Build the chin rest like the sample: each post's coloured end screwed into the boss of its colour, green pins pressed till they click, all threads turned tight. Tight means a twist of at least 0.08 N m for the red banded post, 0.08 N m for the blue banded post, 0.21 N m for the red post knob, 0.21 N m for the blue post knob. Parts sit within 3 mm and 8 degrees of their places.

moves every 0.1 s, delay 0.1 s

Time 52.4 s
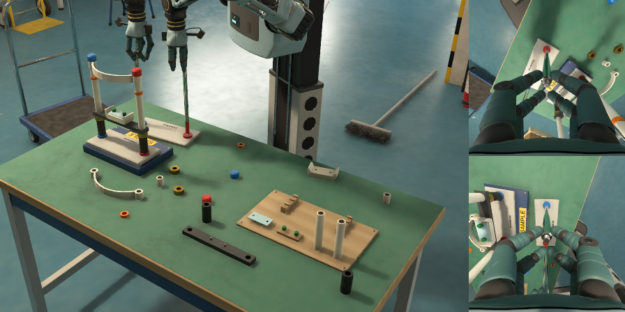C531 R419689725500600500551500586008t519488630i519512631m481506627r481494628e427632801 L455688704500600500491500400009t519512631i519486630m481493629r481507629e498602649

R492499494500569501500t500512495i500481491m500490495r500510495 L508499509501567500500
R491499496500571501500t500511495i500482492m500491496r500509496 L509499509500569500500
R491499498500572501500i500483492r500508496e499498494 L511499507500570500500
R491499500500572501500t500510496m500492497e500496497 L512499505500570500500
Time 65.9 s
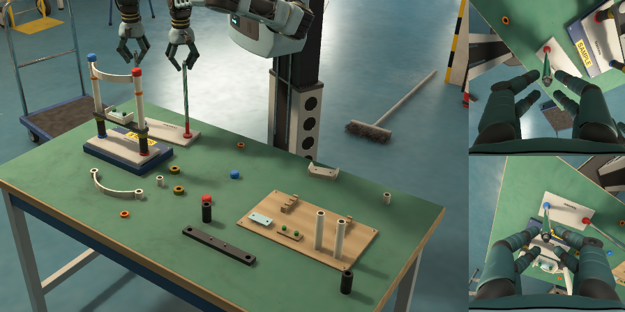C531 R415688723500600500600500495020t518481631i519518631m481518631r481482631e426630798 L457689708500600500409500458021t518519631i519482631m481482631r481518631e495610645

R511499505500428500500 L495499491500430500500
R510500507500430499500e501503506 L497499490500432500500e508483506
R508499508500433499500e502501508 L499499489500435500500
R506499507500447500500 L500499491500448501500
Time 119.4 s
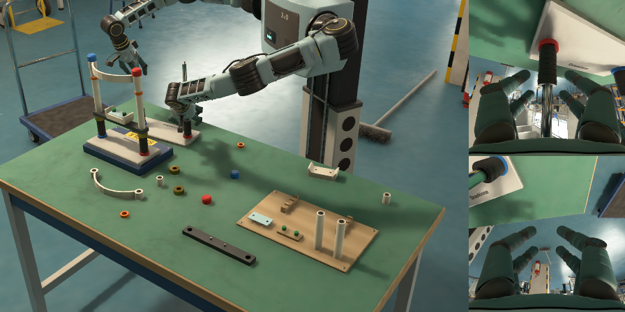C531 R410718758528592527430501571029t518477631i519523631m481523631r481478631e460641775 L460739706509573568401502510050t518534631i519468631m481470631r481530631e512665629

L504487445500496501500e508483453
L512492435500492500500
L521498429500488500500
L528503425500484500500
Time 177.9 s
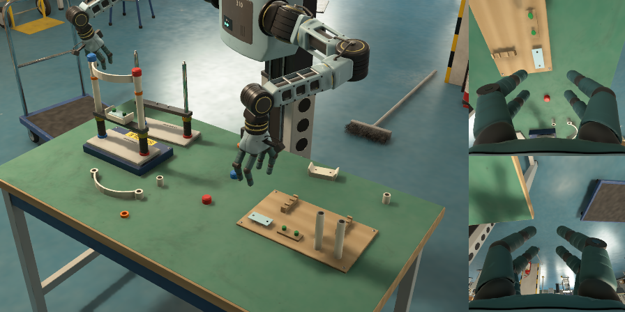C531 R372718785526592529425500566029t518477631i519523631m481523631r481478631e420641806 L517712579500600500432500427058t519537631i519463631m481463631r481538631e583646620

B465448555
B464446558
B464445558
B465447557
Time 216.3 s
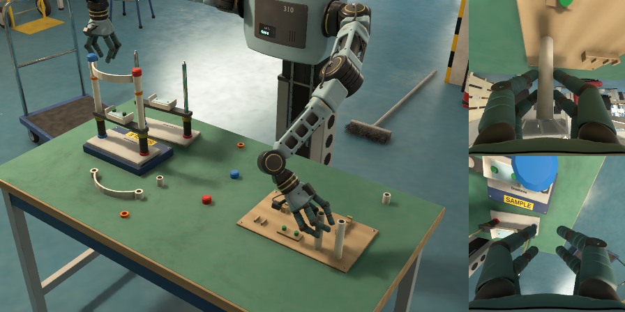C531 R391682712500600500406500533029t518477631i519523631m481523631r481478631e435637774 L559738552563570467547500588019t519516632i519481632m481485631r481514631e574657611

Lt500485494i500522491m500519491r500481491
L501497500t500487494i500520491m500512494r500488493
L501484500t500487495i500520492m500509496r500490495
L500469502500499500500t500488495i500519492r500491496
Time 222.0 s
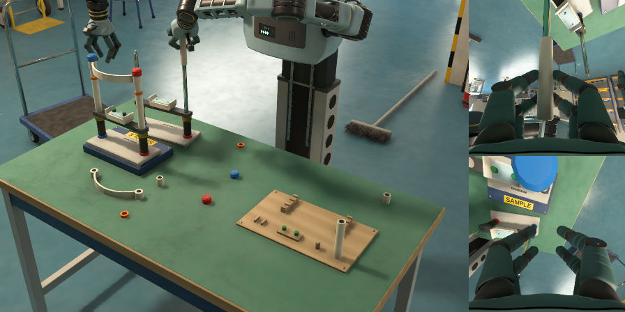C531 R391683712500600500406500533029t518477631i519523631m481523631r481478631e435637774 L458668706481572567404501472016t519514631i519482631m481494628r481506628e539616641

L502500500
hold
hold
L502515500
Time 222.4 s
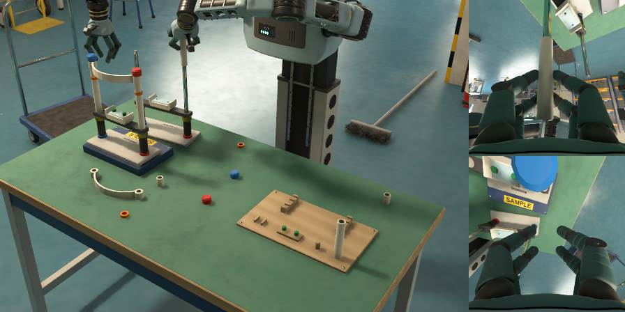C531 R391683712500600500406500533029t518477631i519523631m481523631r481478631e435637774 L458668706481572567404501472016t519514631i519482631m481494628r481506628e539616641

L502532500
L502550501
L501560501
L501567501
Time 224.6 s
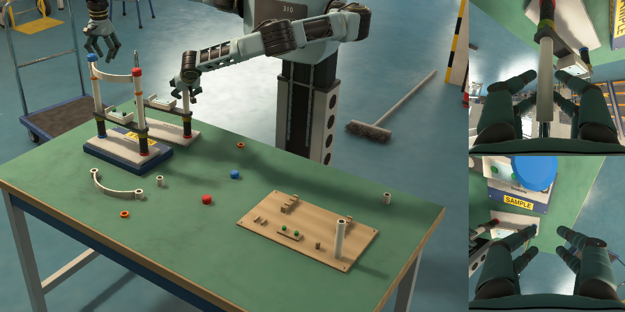C531 R391683712500600500406500533029t518477631i519523631m481523631r481478631e435637774 L458712707481572566404501471031t518522631i519475631m481486629r481514629e533641642

Li500496500m500487502
L504497493r500507501
L508493481
L514488466
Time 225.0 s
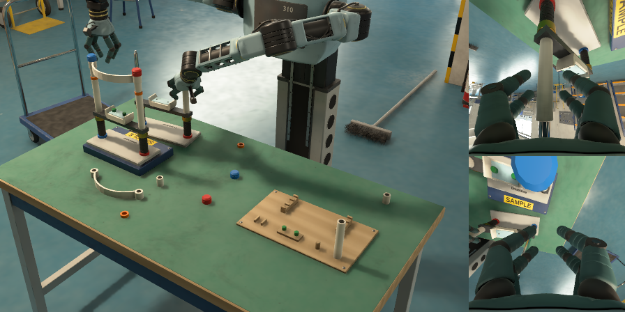C531 R391683712500600500406500533029t518477631i519523631m481523631r481478631e435637774 L458712706481572566404501471047t518531631i519468631m481470631r481529631e533641641

L520486453500498500500
L529488444500494500500
L538493438500488500500
L546497435500484500500
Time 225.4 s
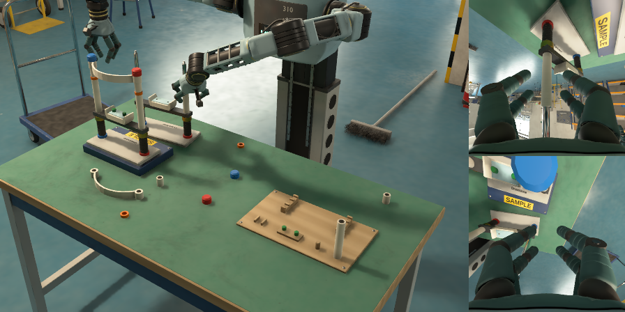C531 R391683712500600500406500533029t518477631i519523631m481523631r481478631e435637774 L464708690478572565406501467047t518531631i519468631m481470631r481531631e540637631

L550500434501481500500
L552501434501480500500
L552501434501480500500
L552501434500480500500
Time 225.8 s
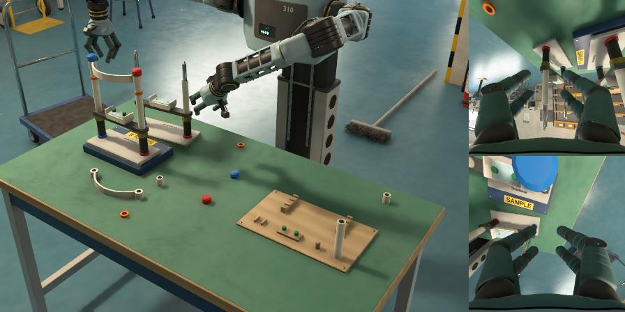C531 R391682712500600500406500533029t518477631i519523631m481523631r481478631e435637774 L479708668464572559415500447047t518531631i519468631m481470631r481531631e560631616

L551502433500480500500
L551502433500479500500
L552502433500479499500
L552502434500479499500e571505499
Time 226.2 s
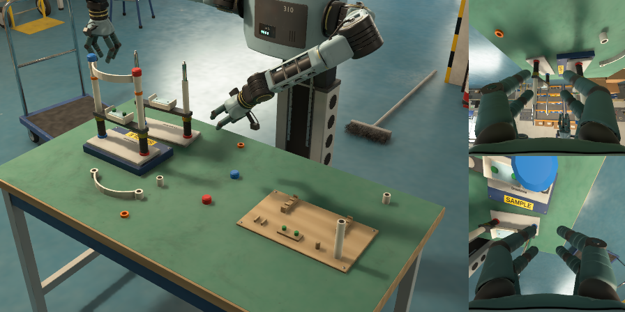C531 R391683712500600500406500533029t518477631i519523631m481523631r481478631e435637774 L495709645450571549430500429047t518531631i519468631m481470631r481531631e583628609

L552502434500480500500e572516504
L551502434500480500500e574526510
L552503433500479500500e570531516
L552503432500479499500e562530520
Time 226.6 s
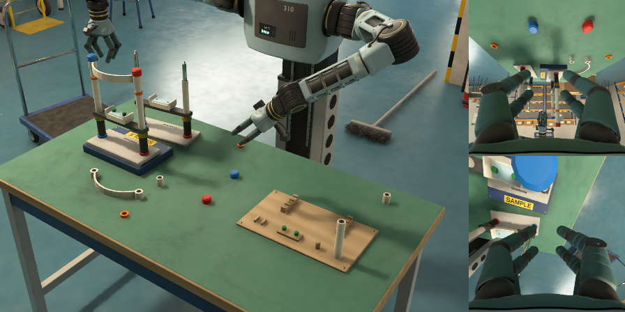C531 R391683712500600500406500533029t518477631i519523631m481523631r481478631e435637774 L510709623440571537448500415047t518531631i519468631m481470631r481531631e607632609

L553503431500479499500
L553503431500479499500
L552502432500478500500
L551503433500478500500
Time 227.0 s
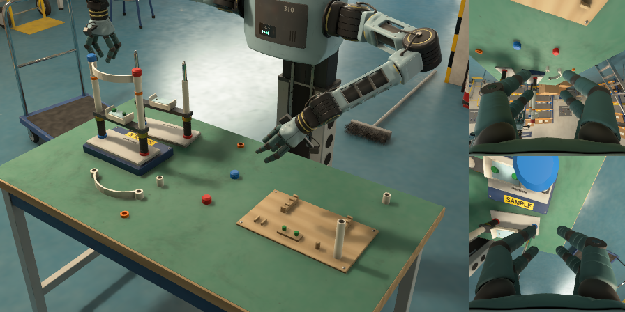C531 R391682712500600500406500533029t518477631i519523631m481523631r481478631e435637774 L527710600433571522469501405047t518531631i519468631m481470631r481531631e626640616

L551502433499478500500
L551503433499479500500
L551502433499479500500
L551502433500479500500
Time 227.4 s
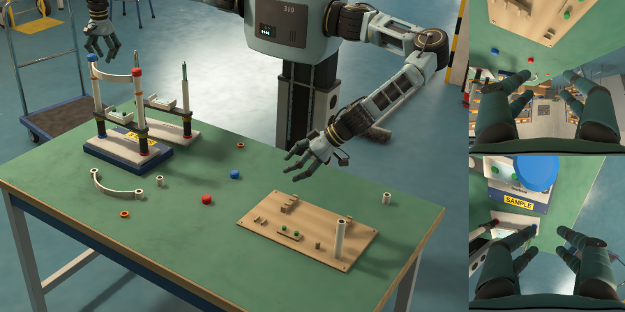C531 R391682712500600500406500533029t518477631i519523631m481523631r481478631e435637774 L542710578429571506492500400047t518531631i519468631m481470631r481531631e634642621

L550502433500479500500
L549503435499479500500
L547504438499480499500
L539510448499483499500
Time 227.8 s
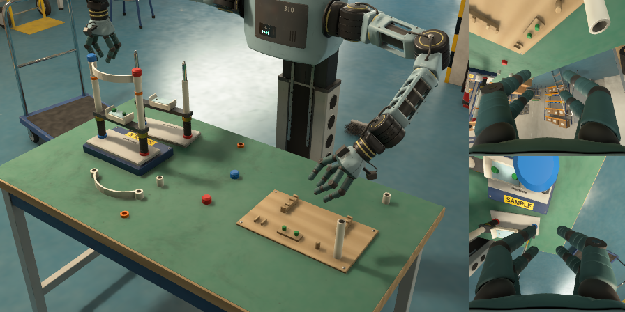C531 R391682712500600500406500533029t518477631i519523631m481523631r481478631e435637774 L558711556429570490515501401047t518531631i519468631m481470631r481531631e635643621

L527518464499488499500e485504488
L516521479
L507515491499496500500
L503507497
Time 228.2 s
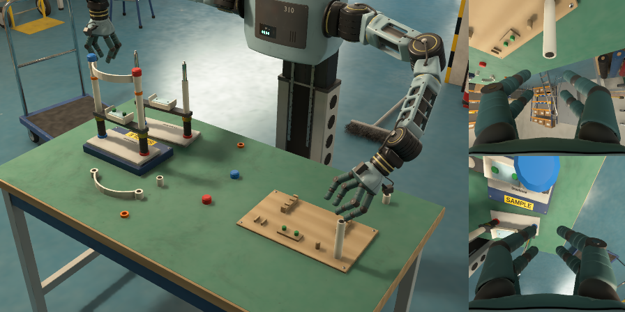C531 R391682711500600500406500533029t518477631i519523631m481523631r481478631e435637774 L566716543432571481528500404047t518531631i519468631m481470631r481531631e631644619

hold
hold
hold
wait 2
L500499501
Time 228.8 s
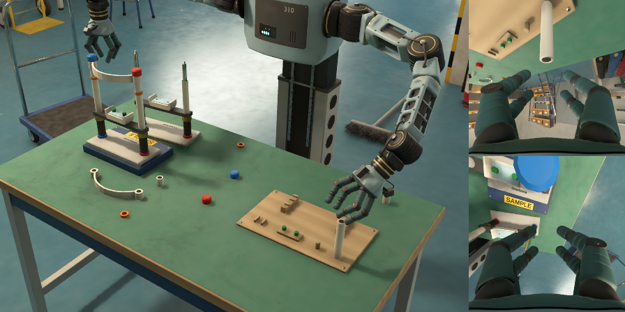C531 R391682712500600500406500533029t518477631i519523631m481523631r481478631e435637774 L567718543432570479529500404047t518531631i519468631m481470631r481531631e630645618

hold
L500499501
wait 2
L500513502t500495500i500505500m500506500r500495500
L501526502501500499500
L501539502t500494500i500505500r500495500
L501544501t500496500i500505500m500503500r500496500
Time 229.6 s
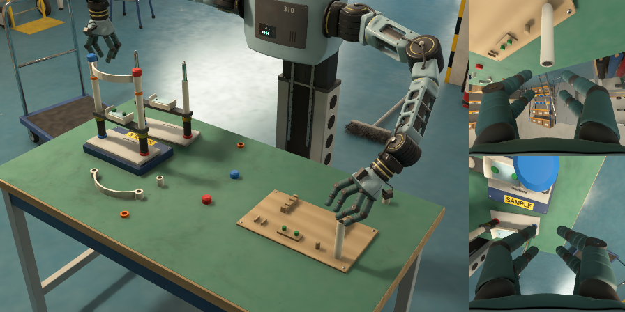C531 R391682712500600500406500533029t518477631i519523631m481523631r481478631e435637774 L567721543432570480529500404040t518528631i519471631m481473631r481528631e629646617

L501543501t500495498i500507498m500508498r500492498
L501537501t500498500i500503500m500501500r500498500
L501524502
L501512501t500501501
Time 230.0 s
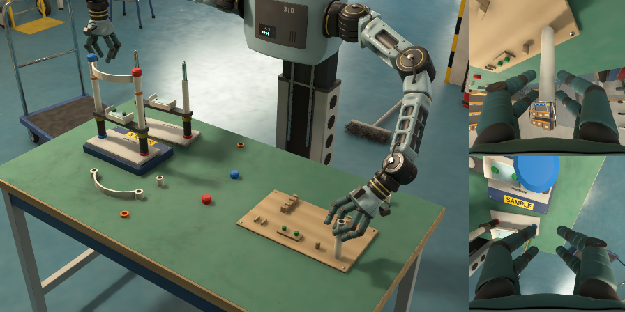C531 R391682711500600500406500533029t518477631i519523631m481523631r481478631e435637774 L567735543432571480529501404029t518523630i519477630m481479631r481522631e623653615

L501504501
hold
hold
hold
L500499500t500489500i500511500m500511500r500489500
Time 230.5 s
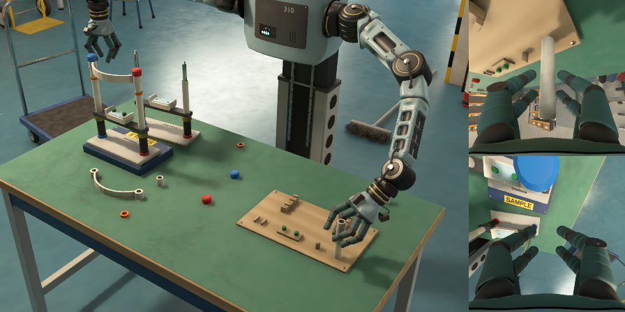C531 R391682712500600500406500533029t518477631i519523631m481523631r481478631e435637774 L567738543433571480529501404031t518523631i519477631m481477631r481523631e622655615

L500500500t500493498i500510497m500511497r500489497
Lt500496500i500504500m500504500r500496500
L500500500t500496499i500505499m500504499r500496499
Lt500487495i500518493m500516493r500484493
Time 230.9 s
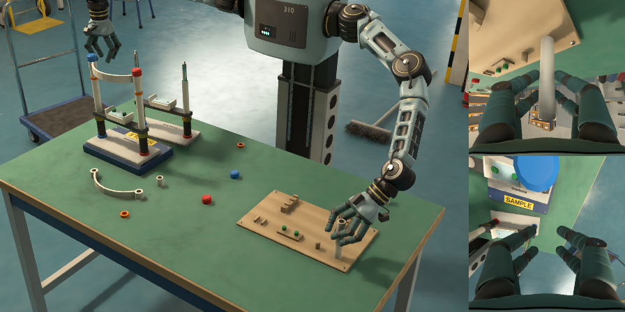C531 R391682712500600500406500533029t518477631i519523631m481523631r481478631e435637774 L567738543433571480529501404019t518518631i519483631m481485630r481515630e622655615

Lt500478490i500531484m500529484r500471484
Lt500476488i500535479m500529482r500471482
L500497501t500479490i500534481m500521487r500479487
L501484501t500480491i500533482m500520488r500481488
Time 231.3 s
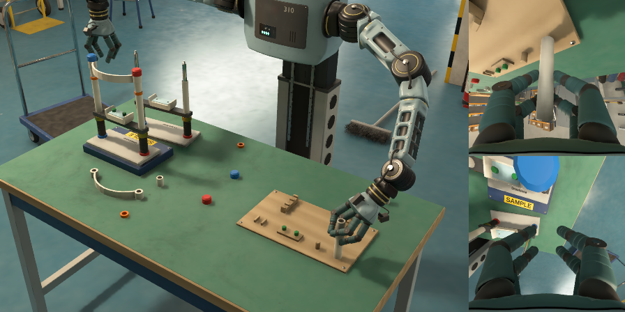C531 R391682712500600500406500533029t518477631i519523631m481523631r481478631e435637774 L567738543433571480529501404015t518514630i519483631m481495627r481505627e621655615

L499469502t500481491i500532483m500519489r500482489
L491456509500502500500t500482492i500531484m500518490r500482490
L479450519500504500500i500530484m500517490r500483490
L465451531500507501500
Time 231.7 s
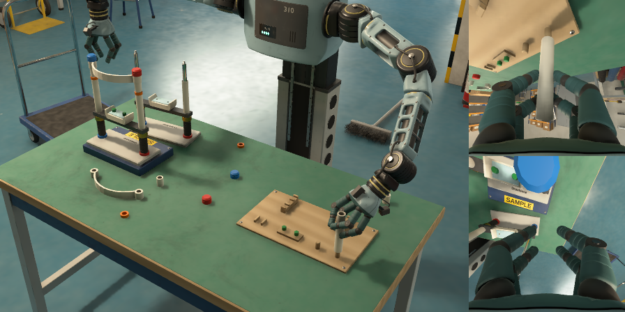C531 R391682711500600500406500533029t518477631i519523631m481523631r481478631e435637774 L566731543433571480529500404015t518514630i519483631m481495627r481505627e625651616

L453454540500508501500t500483493i500529485m500516491r500484491
L446456546500510501500
L443457548500510500500
L442457549500511500500
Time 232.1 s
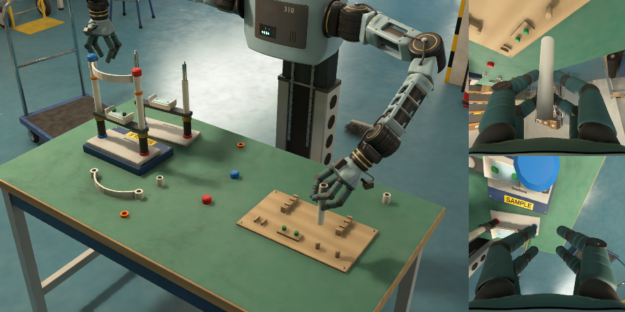C531 R391682712500600500406500533029t518477631i519523631m481523631r481478631e435637774 L553716555431571485521500402015t518515630i519483631m481495627r481505627e632643619

L442457549500511501500
L442457549500511501500
L442457550500511501500t500484493i500528486m500515492r500485492e483482490
L442457550500511500500e478478488
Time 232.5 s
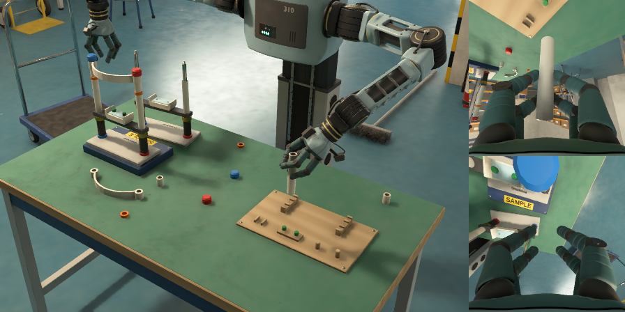C531 R391682712500600500406500533029t518477631i519523631m481523631r481478631e435637774 L534702571430571493510500401015t518515630i519483631m481495627r481505627e631639618

L442458550500511500500e471476486
L443458549500510500500e466475486
L443458549500510501500e462474487
L443457549500510501500
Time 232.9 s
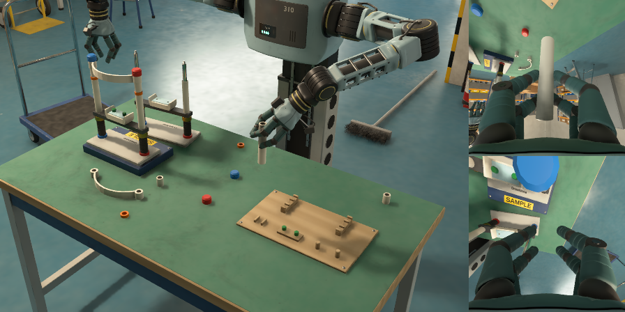C531 R391682712500600500406500533029t518477631i519523631m481523631r481478631e435637774 L514688587430571501498500400015t518515630i519483631m481495627r481505627e623631614

L443457549500510501500
L443458549500510501500
L443458549501510501500
L443458549501511501500
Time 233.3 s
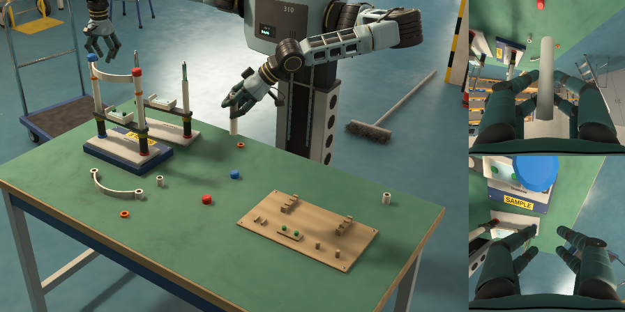C531 R391682712500600500406500533029t518477631i519523631m481523631r481478631e435637774 L495674603430571508487499401015t518515630i519483631m481495627r481505627e609622611

L443457548500511501500
L443457548500510501500e442479508
L443457548500510501500e440481512
L444458549500510501500e439484516
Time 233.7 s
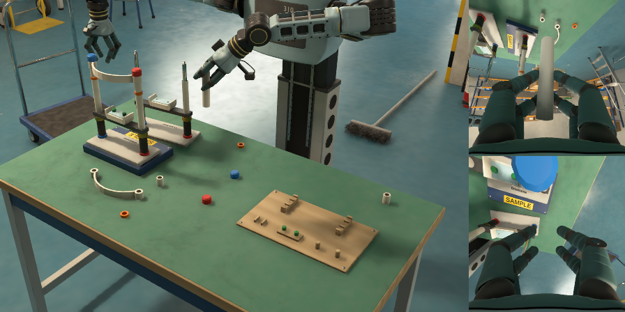C531 R391683712500600500406500533029t518477631i519523631m481523631r481478631e435637774 L476660619432571517475500403015t518515630i519483631m481495627r481505627e590615612

L445458548500510501500e439488520
L449462544500509501500
L455466539500508501500
L460470534500507501500
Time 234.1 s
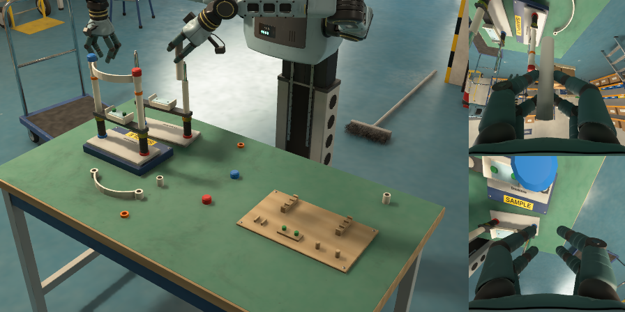C531 R391683712500600500406500533029t518477631i519523631m481523631r481478631e435637774 L458647635435571525465500407015t518515630i519483631m481495627r481505627e571610618

L466473530500506502500
L478481521t500485494m500514492r500486492
L489490511
hold
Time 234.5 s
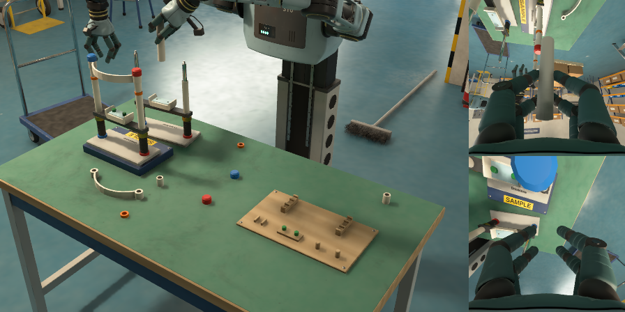C531 R391683712500600500406500533029t518477631i519523631m481523631r481478631e435637774 L445638646436571529458499409015t518515630i519483631m481494627r481505627e557609626

hold
L502499500
hold
hold
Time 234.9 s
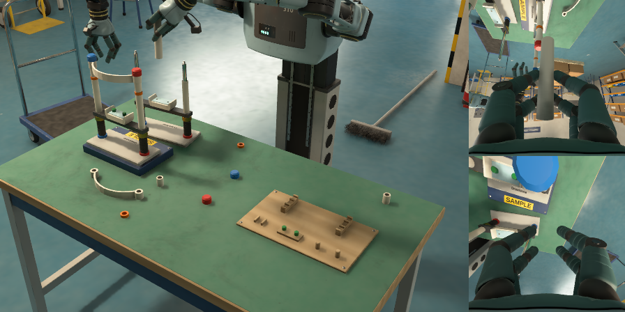C531 R391682712500600500406500533029t518477631i519523631m481523631r481478631e435637774 L444637647436571530458499409015t518515630i519484631m481494627r481505627e556609627

hold
L503499500
hold
hold
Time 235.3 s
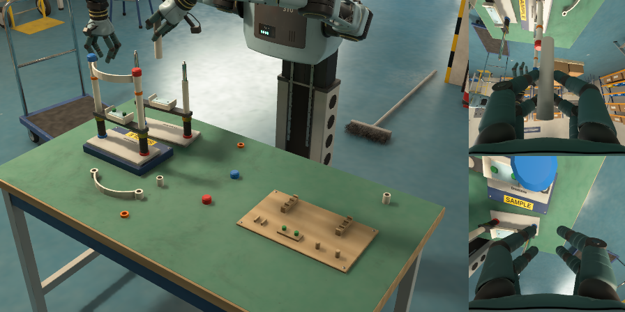C531 R391683712500600500406500533029t518477631i519523631m481523631r481478631e435637774 L444637647435570530458499409015t518515630i519484631m481494627r481505627e556609627

hold
hold
B499498496
B497494485
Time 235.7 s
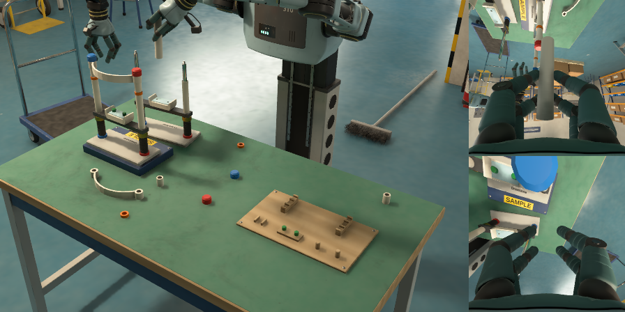C531 R391683712500600500406500533029t518477631i519523631m481523631r481478631e435637774 L444637647435570530458499409015t518515630i519484631m481494627r481505627e556609627

B493488470
B490482455
B487476442
B485473433
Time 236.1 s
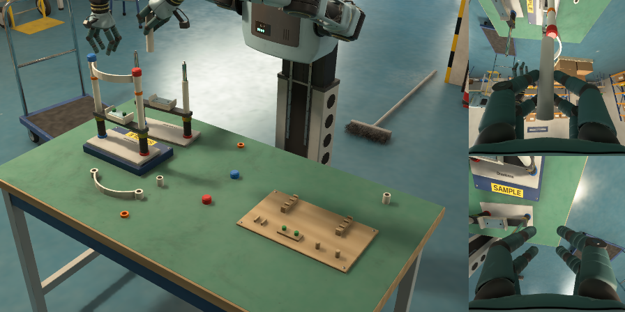C531 R388682734500600500410500543029t518477631i519523631m481523631r481478631e437637788 L435637664439570536449499414015t518515630i519484631m481494627r481505627e546609632

B483472429
B483472429
B484473432
B486476440
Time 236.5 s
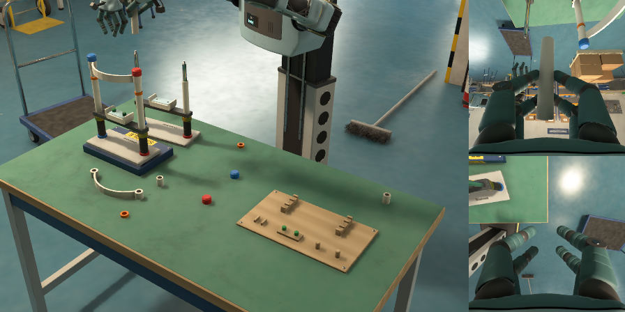C531 R388683783500600500421500561029t518477631i519523631m481523631r481478631e448637824 L419637704448571548432499427015t518515630i519484631m481494627r481505627e523609648

B489481451
B492486465
B496492481
hold
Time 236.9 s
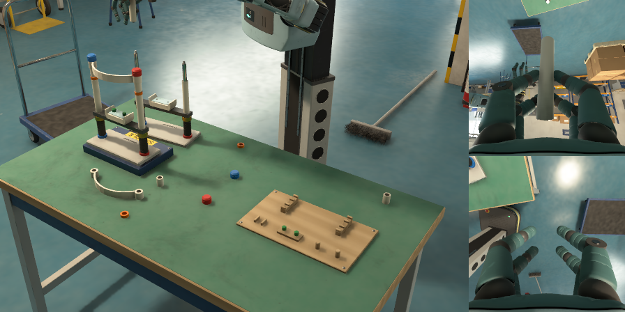C531 R394683812500600500429500571029t518477631i519523631m481523631r481478631e460637848 L414637731455571554423499436015t518515630i519484631m481494627r481505627e508609663

hold
hold
hold
hold
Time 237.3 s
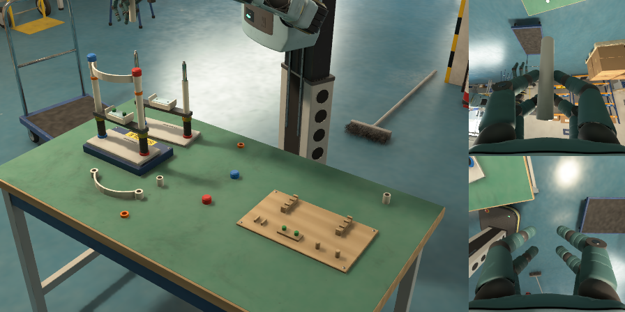C531 R394682811500600500429500571029t518477631i519523631m481523631r481478631e461637849 L414638730455570555423499437015t518515630i519484631m481494627r481505627e507609664

hold
hold
hold
L502513497
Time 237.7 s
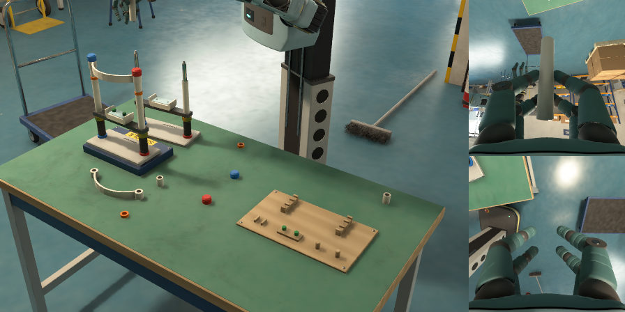C531 R394683813500600500429500571029t518477631i519523631m481523631r481478631e461637850 L414637731455571554423499437015t518515630i519484631m481494627r481505627e507609664

L501527498
L500544497
L500552496501500499500
L500550496
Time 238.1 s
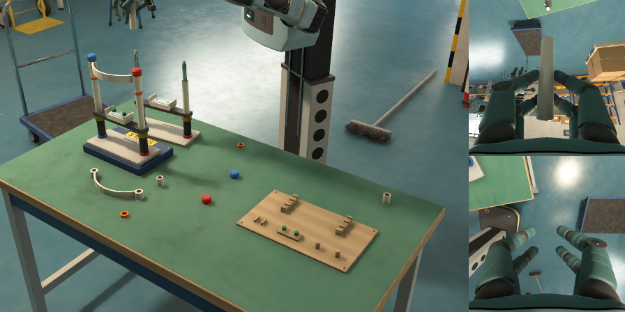C531 R394683812500600500429500571029t518477631i519523631m481523631r481478631e461637849 L414647730455570555423499437015t518515630i519484631m481494627r481505627e506612663

L501542497
L502526499
L503513500
hold
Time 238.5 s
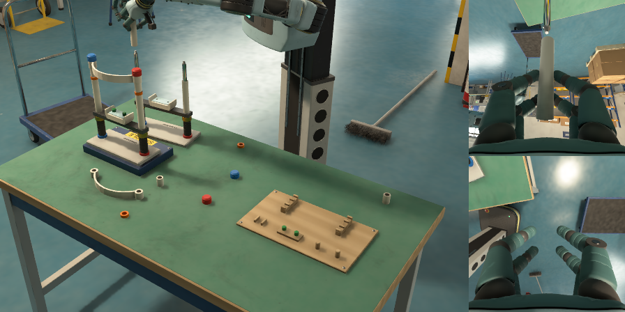C531 R394683812500600500429500571029t518477631i519523631m481523631r481478631e461637850 L414660729455570555423501437015t518515630i519484631m481494627r481505627e505618660

Lt500486495i500528485
hold
hold
hold
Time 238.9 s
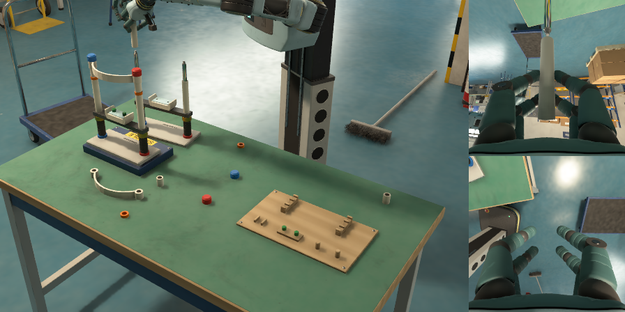C531 R394683812500600500429500571029t518477631i519523631m481523631r481478631e461637850 L414660729455570555423500437015t518516631i519484630m481494627r481505627e505618660

Li500526487m500513493r500487493
L501501500499500500500i500525487
L501503501498500500500
L501505501498500499500
L501506501498500499500r500488493
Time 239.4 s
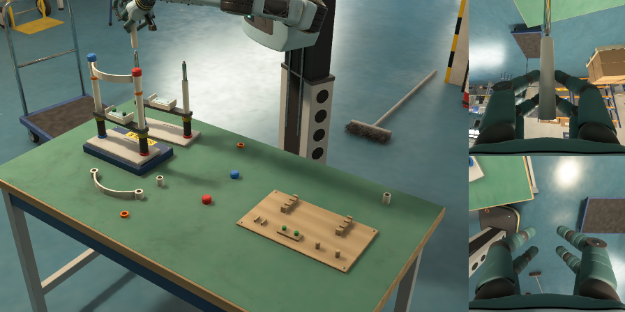C531 R394683812500600500429500571029t518477631i519523631m481523631r481478631e461637850 L414661729455571555423500437015t518516631i519485630m481494627r481505627e505618660

L501507501
L501507500
L501507500
L502507500
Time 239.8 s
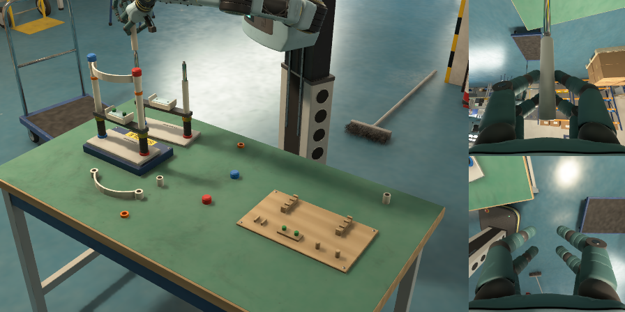C531 R394683812500600500429500571029t518477631i519523631m481523631r481478631e461637850 L413663730456572553423500437015t518516631i519485630m481494627r481505627e504618661

L502507500
L502507500
L502507499
L502507499
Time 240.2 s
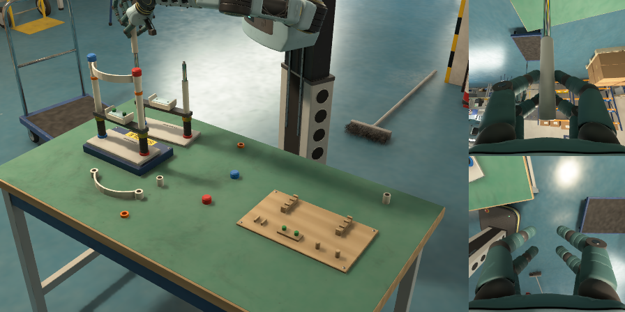C531 R394683812500600500429500571029t518477631i519523631m481523631r481478631e461637849 L413666730456572553423500437015t518516631i519485630m481494627r481505627e503619661

hold
hold
hold
hold
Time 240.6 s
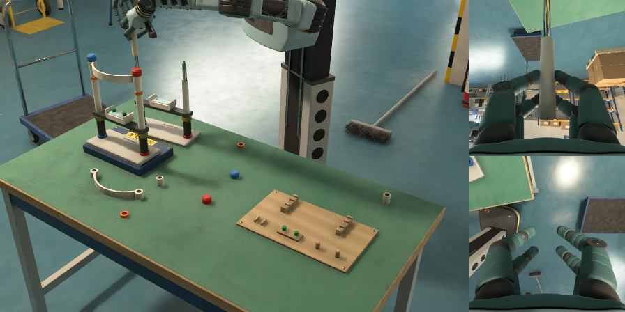C531 R394683812500600500429500571029t518477631i519523631m481523631r481478631e461637850 L413668730456572553423500437015t518516631i519485630m481494627r481505627e503620661

L502515500
L501531500
L501550499
L501560499
L502567499
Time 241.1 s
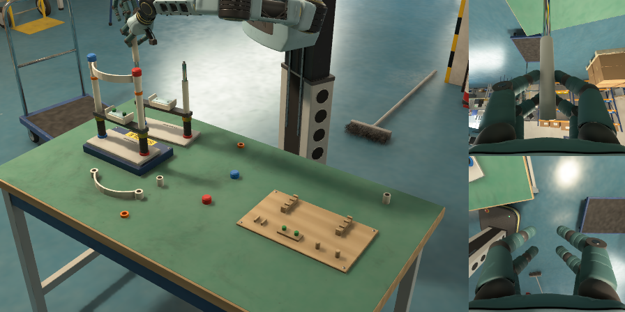C531 R394682812500600500429500571029t518477631i519523631m481523631r481478631e461637849 L413676730456572553423500437015t518516631i519484630m481494627r481505627e502624661

L501569500
L501565500
L501558499
L501546500
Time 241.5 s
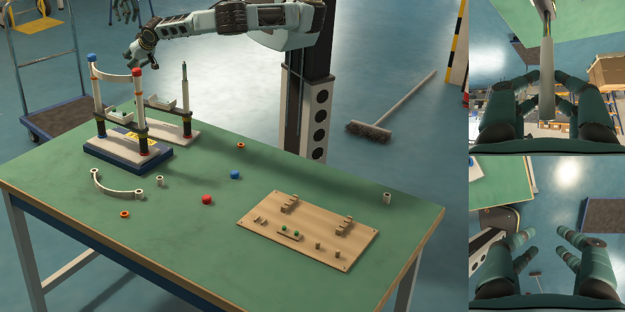C531 R394682812500600500429500571029t518477631i519523631m481523631r481478631e461637849 L413698730456572553422500437015t518516631i519484630m481494627r481505627e500635661

L501535499
L501521499
hold
hold
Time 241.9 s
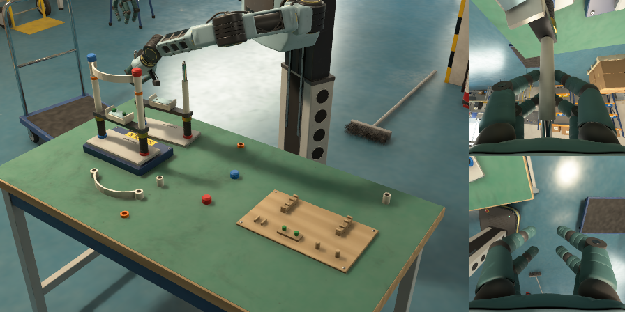C531 R394682812500600500429500571029t518477631i519523631m481523631r481478631e461637849 L413711730456572553422500437015t518516631i519484630m481494627r481505627e499643663

hold
hold
Lt500489496i500519492m500509496r500491496
L500500500t500496499i500507498m500503499r500497499
Lt500501500i500499500m500499500r500501500
